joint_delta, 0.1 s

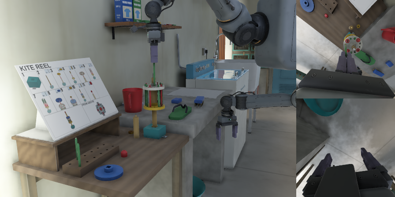R joints 9 -7 -40 76 -2 -87 42, 389 51 598, 0 0 -100, 0 -100 0, 94. L joints 28 135 -28 125 -71 35 5, 252 525 1064, 0 0 -100, 97 -26 0, 7. Torso joints 337. Base. Camera -897 925 1147, 93 -30 -21, -31 -95 -3

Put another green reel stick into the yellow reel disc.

L499498497499501497500493 B500500500
